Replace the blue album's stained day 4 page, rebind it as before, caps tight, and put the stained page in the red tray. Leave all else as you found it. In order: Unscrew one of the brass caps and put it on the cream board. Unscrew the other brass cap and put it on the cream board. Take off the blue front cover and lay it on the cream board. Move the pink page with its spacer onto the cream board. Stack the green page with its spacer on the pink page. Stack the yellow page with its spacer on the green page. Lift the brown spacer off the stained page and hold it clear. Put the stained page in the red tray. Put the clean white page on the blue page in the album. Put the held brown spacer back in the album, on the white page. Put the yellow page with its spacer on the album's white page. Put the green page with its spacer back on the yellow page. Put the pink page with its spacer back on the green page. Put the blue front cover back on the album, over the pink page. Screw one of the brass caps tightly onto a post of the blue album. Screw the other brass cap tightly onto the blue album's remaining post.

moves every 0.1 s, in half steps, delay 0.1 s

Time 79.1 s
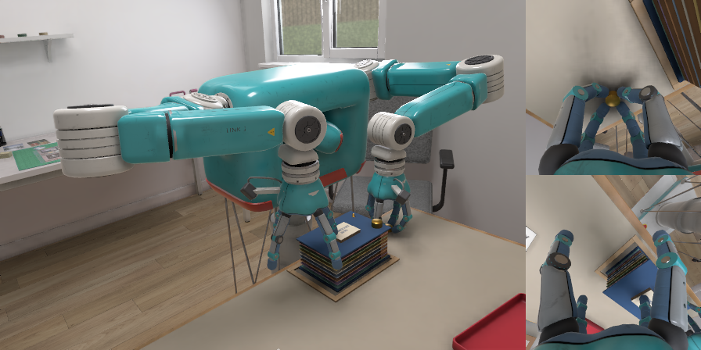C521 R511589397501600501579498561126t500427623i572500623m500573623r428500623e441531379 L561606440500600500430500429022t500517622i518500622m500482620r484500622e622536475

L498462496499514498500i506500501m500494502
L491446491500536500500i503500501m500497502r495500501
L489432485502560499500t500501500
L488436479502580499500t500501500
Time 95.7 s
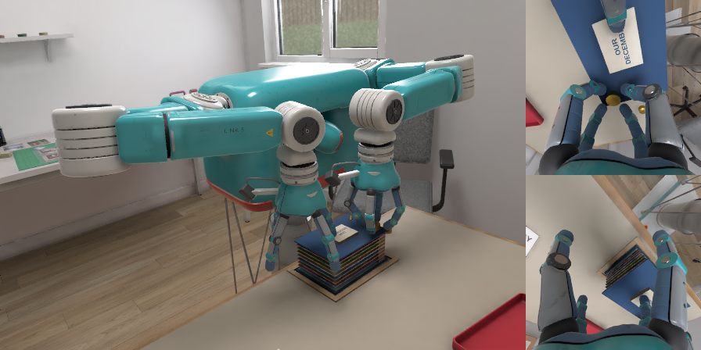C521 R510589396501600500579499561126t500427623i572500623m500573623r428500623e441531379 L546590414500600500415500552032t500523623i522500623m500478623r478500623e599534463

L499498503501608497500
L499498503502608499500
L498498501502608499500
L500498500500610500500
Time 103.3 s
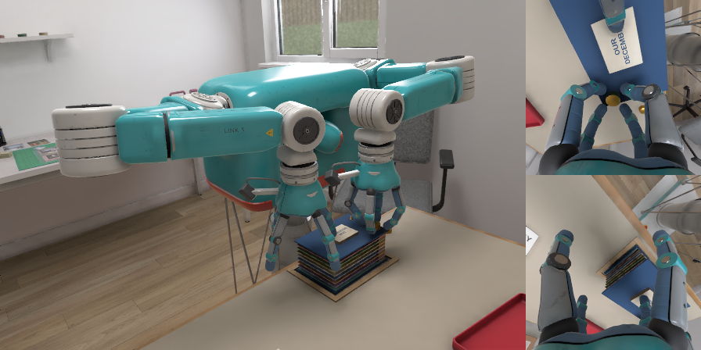C521 R510589396501600500579499561126t500427623i572500623m500573623r428500623e441531379 L546590414501600500421501561032t500523624i522500623m500478623r478500623e599534463

L498496501500608500500
L498498501500608500500
L501498502502610499500
Rm500499501 L498498501502608499500
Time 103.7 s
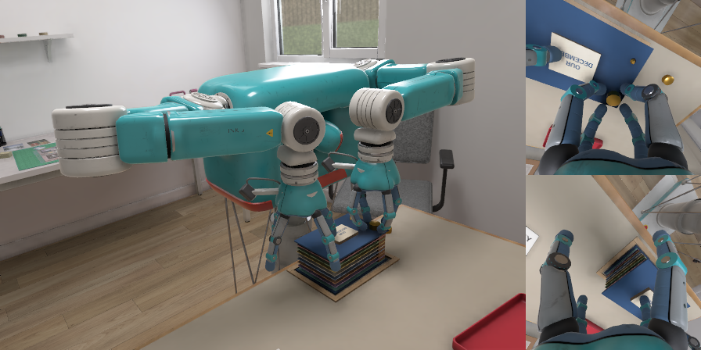C521 R511589396501600500579499561126t500427623i572500623m500573623r428500623e441531379 L546590414500600500481500598032t500523624i522500623m500478623r478500623e600535463

L498498501500608500500
L500498500500602500500
Rm500498501 L501496502500564500500
Rm500498501
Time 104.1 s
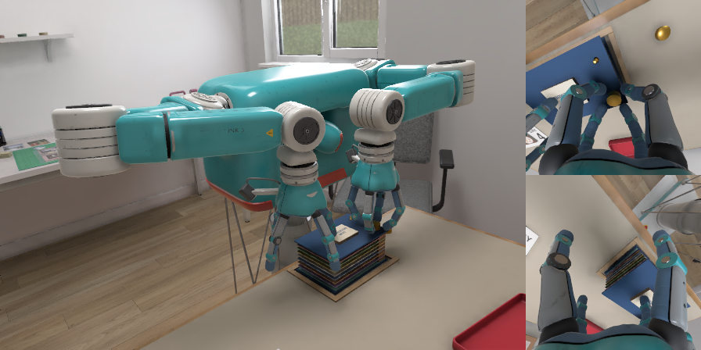C521 R510589396501600500579499561126t500427623i572500623m500573623r428500623e441531379 L546590414500600500557500582032t500523624i522500623m500478623r478500623e600536463

hold
L498498501
Lt500495500i495500500m500503501r504500500
Rm500498501 L500500500499498498500t500494500m500504501r505500500
L501500502499494498500t500494499i494500499m500504500
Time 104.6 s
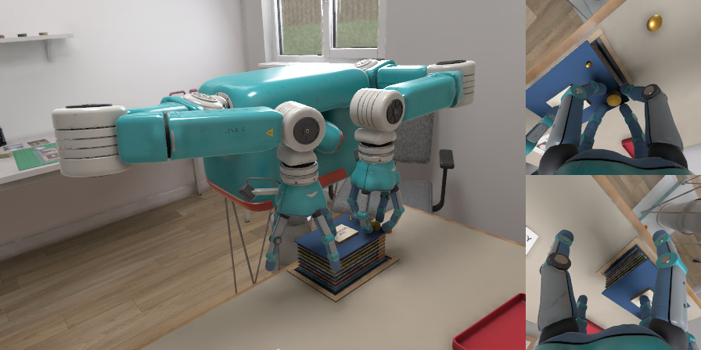C521 R511589396501600500579499561126t500427623i572500623m500573623r428500623e441531379 L546590414500600500565500576030t500522624i522500623m500478623r478500623e600536463

L499500503500490500500t500495500i494500500m500506500r505500500
L500498500500488500500t500498499i497500499m500503499r502500499
L500498500500478500500t500494497i492500496m500509496r509500496
L498498501500464500500t500491495i487500493m500513493r513500493
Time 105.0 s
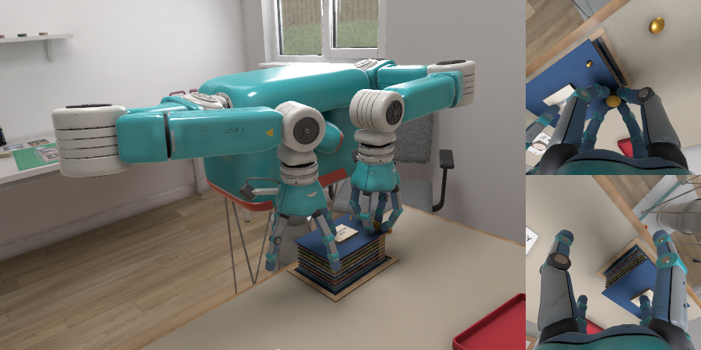C521 R511589396501600500579499561126t500427623i572500623m500573623r428500623e441531379 L547590414500600500560500580019t500516623i516500623m500483623r483500623e600536463

L498498501500434500500t500492496i490500495m500510495r510500495
L498498501498408501500t500492496i488500494m500511495r511500495
L498496501498396501500t500492496
L500496500498394501500m500512494r512500494
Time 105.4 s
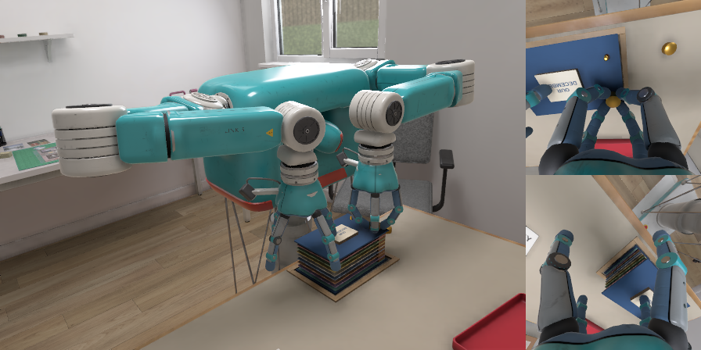C521 R511589396501600500579499561126t500427623i572500623m500573623r428500623e441531379 L546590414500600500517500599016t500514622i514500622m500485622r485500622e599535463

L500496500498392501500t500491496i488500494
L499496503498392501500e503506501
L499496503500392500500t500491495i487500493m500513493
L500498500500392500500r513500493
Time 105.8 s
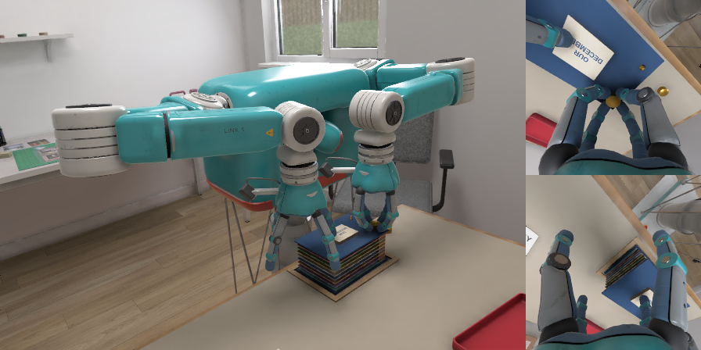C521 R510589396501600500579499561126t500427623i572500623m500573623r428500623e441531379 L546590414500600500440501580016t500514622i514500622m500485622r485500622e600535463

L500496500498394501500t500490495i486500492
L499496503498394501500m500514493
L501496502498392501500i485500492r514500493
L500496500498394501500
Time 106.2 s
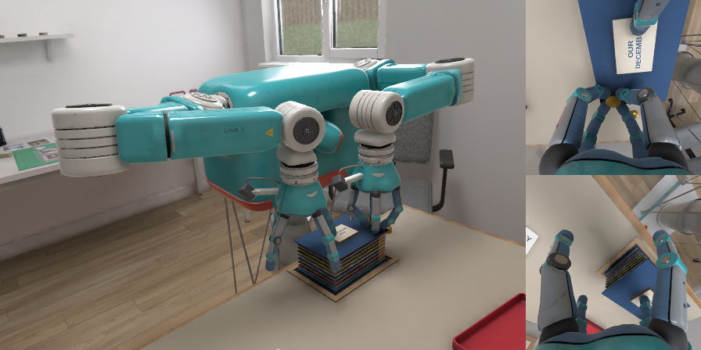C521 R511589396501600500579499561126t500427623i572500623m500573623r428500623e441531379 L546591414500600500401500512015t500514622i514500622m500485622r486500622e599535463

L498496501498394501500t500489494m500515492
L499496503500392500500r515500492
L499496503500392500500i484500491
L498496501498392501500
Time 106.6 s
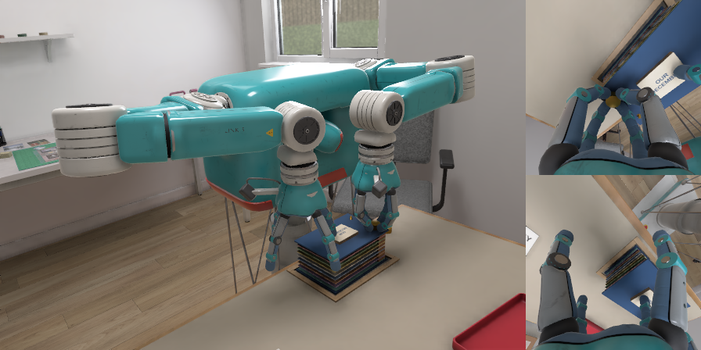C521 R511589396501600500579499561126t500427623i572500623m500573623r428500623e441531379 L547590414500600500423500437015t500514622i514500622m500485622r486500622e599534463

L498496501498392501500t500488494i483500491m500516492
L498496501498394501500
L498496501500394500500
L499496503500392500500
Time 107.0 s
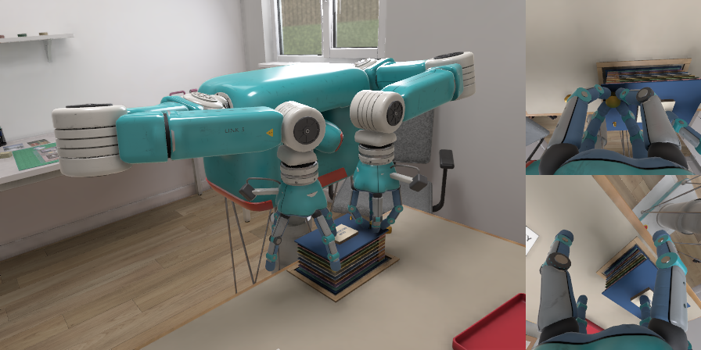C521 R511589396501600500579499561126t500427623i572500623m500573623r428500623e441531379 L547591414500600500493500400015t500513622i514500622m500485622r486500622e599532464

L498496501498392501500
L498496501498392501500
L498496501500392500500
L498496501500392500500
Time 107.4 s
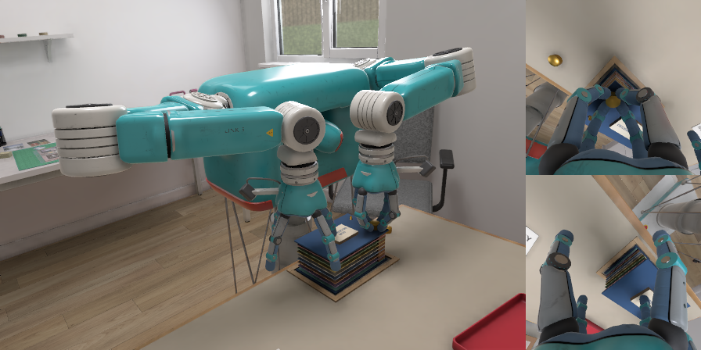C521 R511589396501600500579499561126t500427623i572500623m500573623r428500623e441531379 L547590414500600500567500426015t500514622i514500622m500485622r486500622e599530464

L498496501498394501500
L498496501498394501500
L498496501498394501500
L498496501498400501500e494482501
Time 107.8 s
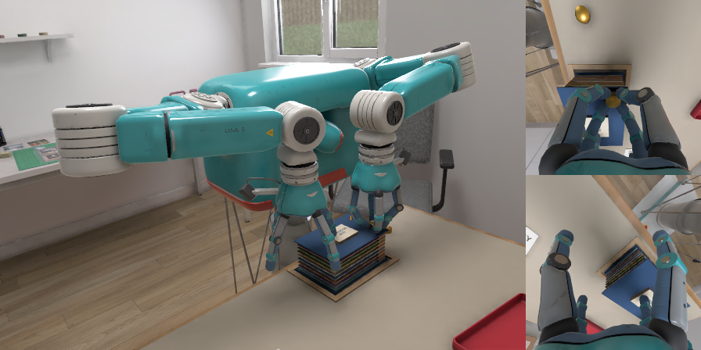C521 R511589396501600500579499561126t500427623i572500623m500573623r428500623e441531379 L547591414501600500600500508015t500514622i514500622m500485622r486500622e598527464

L498496501501436502500
hold
hold
hold
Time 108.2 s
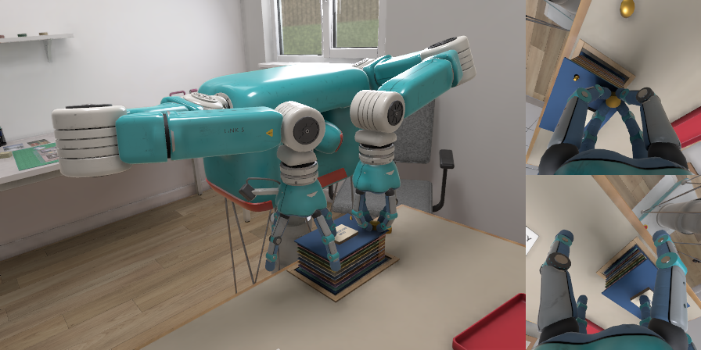C521 R511589396501600500579499561126t500427623i572500623m500573623r428500623e441531379 L547591414500600500590500544015t500514622i514500622m500485622r486500622e598525464

L498494501499502498500t500494497i491500496m500508496r508500497
L498492501499506498500t500499500i499500500m500501500r501500500
L498492501500516500500t500501500i501500500m500499500r499500500
L498494501500528500500t500503500i503500500m500497500r498500500
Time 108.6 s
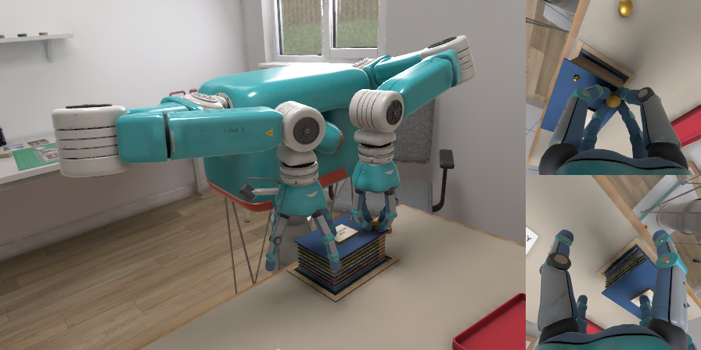C521 R511589396501600500579499561126t500427623i572500623m500573623r428500623e441531379 L547590414501600500591499541017t500515623i515500623m500484623r484500623e597525464

L498496501500560500500t500503499i503500499m500497499r497500499
L499496503500592500500t500505500i505500500m500495500r495500500
L501498502502606499500t500505499i505500500
L501498502501606497500t500504500m500496501
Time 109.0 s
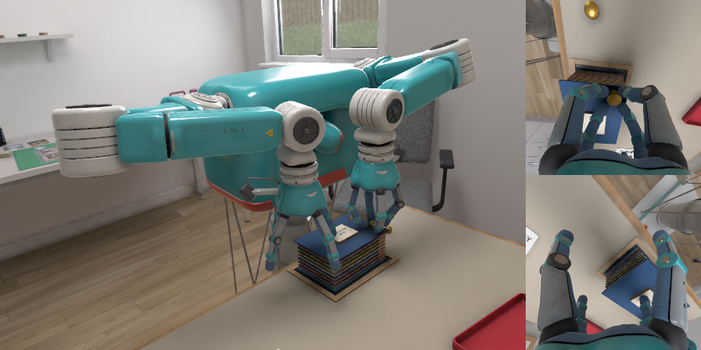C521 R511589396501600500579499561126t500427623i572500623m500573623r428500623e441531379 L546590415500600500599500490026t500520623i519500623m500481622r481500622e598526464

L498498501500608500500
L498498501500610500500r499500501
L501498502501610497500
L499498503501608497500
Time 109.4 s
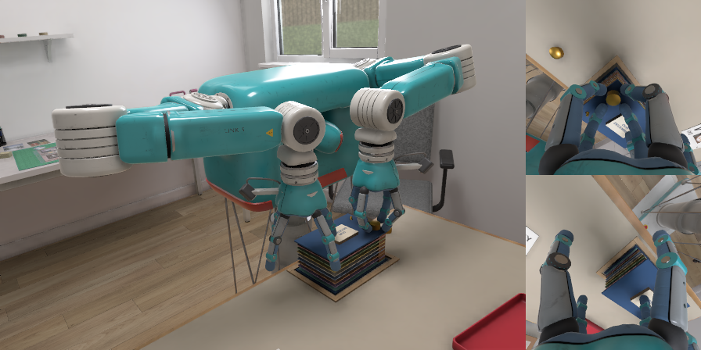C521 R511589396501600500579499561126t500427623i572500623m500573623r428500623e441531379 L547590414500600500552500414031t500523623i522500623m500478623r478500623e599529464

L498498501500608500500
L500498500500610500500
L501498502502610499500
L499498503502608499500
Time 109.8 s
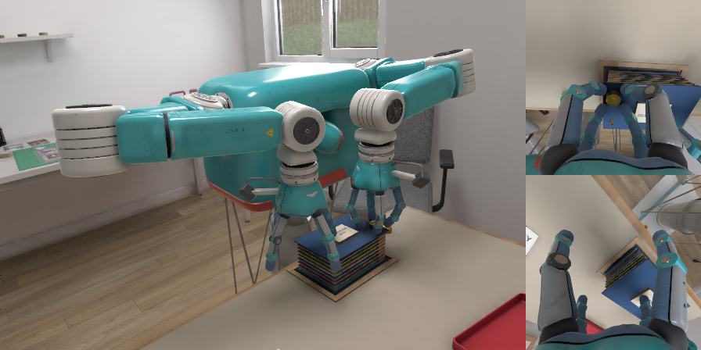C521 R511589396501600500579499561126t500427623i572500623m500573623r428500623e441531379 L547590414500600500482500402031t500523623i522500623m500478623r478500624e599531464

L498498501500608500500
L498498501500610500500
L498498501500608500500
L500496500499608498500
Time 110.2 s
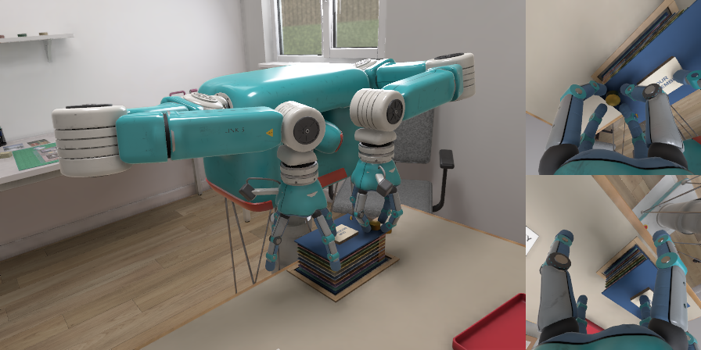C521 R511589396501600500579499561126t500427623i572500623m500573623r428500623e441531379 L546590414500600500416500446031t500523623i522500623m500478623r478500624e599533464

L501496502501608497500
L499498503502608499500
L498498501500610500500
L498498501500610500500
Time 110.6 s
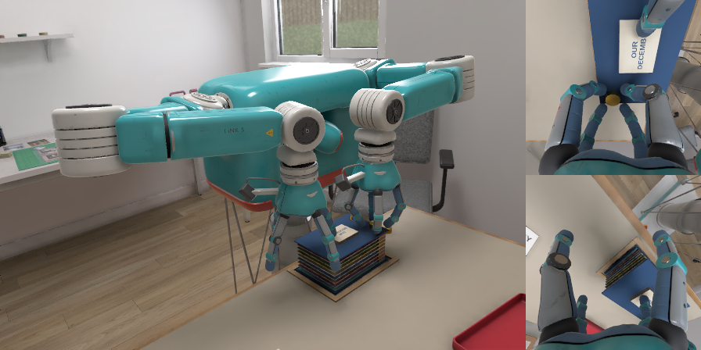C521 R510589396501600500579499561126t500427623i572500623m500573623r428500623e441531379 L546590414500600500403500525031t500523623i522500623m500478623r478500624e599534463

L499498503502608499500
L498498501502608499500
L500498500500608500500
L500498500500608500500
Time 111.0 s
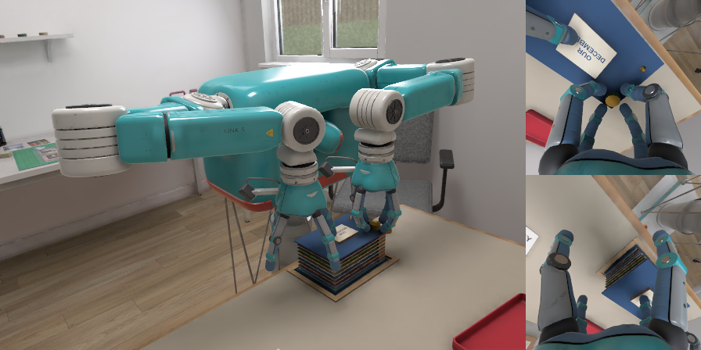C521 R511589396501600500579499561126t500427623i572500623m500573623r428500623e441531379 L546590414500600500453500588031t500523623i522500623m500478623r478500624e599535463

L500496500499610498500
Rm500498500 L498496501501608497500
L499498503502608499500
L499498503502600499500
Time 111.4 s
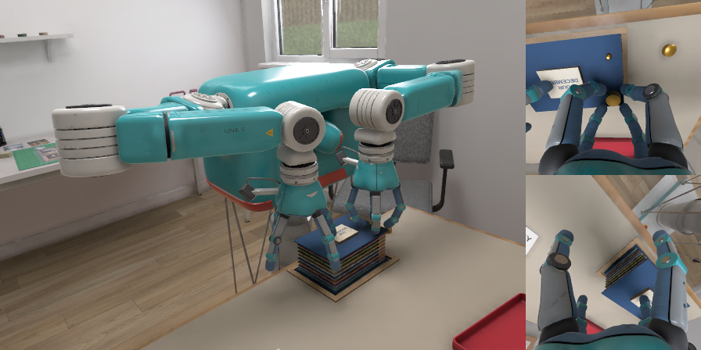C521 R511589396501600500579499561126t500427623i572500623m500573623r428500623e441531379 L546590414500600500532500595031t500523623i522500623m500478623r478500624e599536463

L501498502500564500500
hold
Rm500498501
L498496501
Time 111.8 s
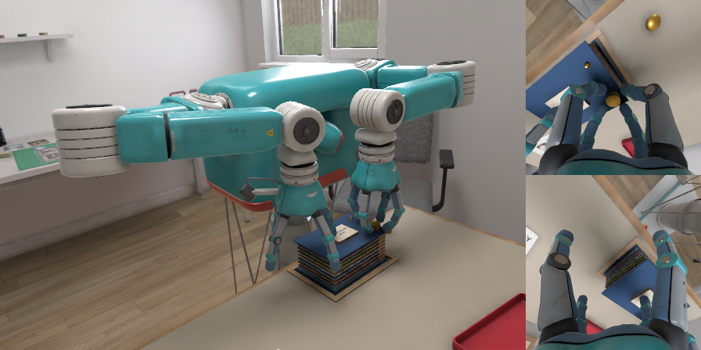C521 R511589396501600500579499561126t500427623i572500623m500573622r428500623e441531379 L547590415500600500566500576031t500523623i522500623m500478623r478500624e600536463

Rm500498502 Lt500497500i497500500m500504500r505500499
L498498501500498500500t500496500i496500500m500505500r506500499
L500500500500494500500m500505500r506500500
L500500500500490500500t500496500i496500500m500505500r505500500
L500500500500488500500t500496500i496500500m500504500
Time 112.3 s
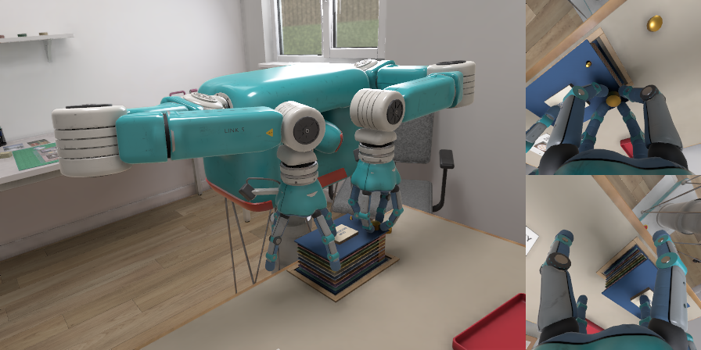C521 R511589396501600500579499561126t500427623i572500623m500573623r428500623e441531379 L547590414500600500563500578023t500519623i519500623m500482623r483500623e600536463

L498498501500478500500t500496501i496500501
L499498503500464500500t500499499i498500499m500504498r504500498
L499498503500434500500t500496497i492500496m500509495r510500495
L498498501500408500500t500494495i490500493m500512493r513500493
